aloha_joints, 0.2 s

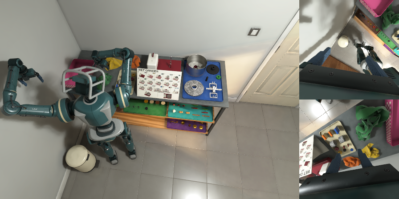R joints 129 22 -122 99 -69 77 -78, 473 -118 314, 17 -17 -97, 61 79 -3, 52. L joints 15 135 9 99 139 -104 13, 295 393 518, 0 0 -100, 0 -100 0, 110. Torso joints 493. Base. Camera -740 -261 1578, 51 -11 -85, -27 -96 -4
[0.263, 2.362, 0.151, 1.731, 2.431, -1.816, 0.229, 1.00, 2.256, 0.384, -2.131, 1.730, -1.196, 1.340, -1.356, 0.47, 0.493, 0.000, 0.000, 0.000]

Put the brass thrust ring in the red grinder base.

[0.262, 2.361, 0.150, 1.732, 2.430, -1.815, 0.229, 1.00, 2.213, 0.408, -2.215, 1.753, -1.304, 1.293, -1.195, 0.47, 0.493, 0.000, 0.000, 0.000]
